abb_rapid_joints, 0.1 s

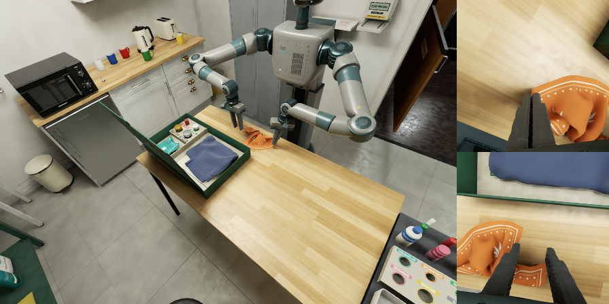R joints 81 37 -92 119 -100 79 -93, 510 -106 103, 1 14 -99, -7 -99 -14, 42. L joints 68 42 -92 134 -123 79 -46, 445 115 44, 16 -19 -97, 63 -74 24, 2. Torso joints 744. Base. Camera 1238 583 978, -45 -50 -74, -66 74 -11
T_ROB_R: MoveAbsJ [81.3,37.0,-92.0,119.4,-99.6,78.9,-93.3], vmax, fine, tool0;
T_ROB_R: g_MoveTo 41.5;
T_ROB_L: MoveAbsJ [68.3,41.7,-91.9,134.2,-123.0,79.3,-45.6], vmax, fine, tool0;
T_ROB_L: g_MoveTo 1.8;
Set_torso [743.6];
Set_base [0.0,0.0,0.0];

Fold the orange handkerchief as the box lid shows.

T_ROB_R: MoveAbsJ [81.5,33.0,-93.4,117.2,-100.2,80.7,-92.5], vmax, fine, tool0;
T_ROB_L: MoveAbsJ [68.0,46.1,-92.4,134.0,-122.8,72.0,-56.5], vmax, fine, tool0;
T_ROB_L: g_MoveTo 0.0;
Set_base [0.1,-0.1,0.0];
